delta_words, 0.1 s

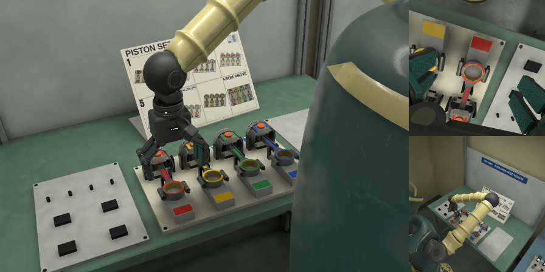R -96 545 755, -1 100 1, -92 -1 -38, 112. Base. Camera 675, -3 52 85, 100 5 0

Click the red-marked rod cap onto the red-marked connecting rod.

R right 4 up 46 near 11 tipaway 0 close 1 B500500500
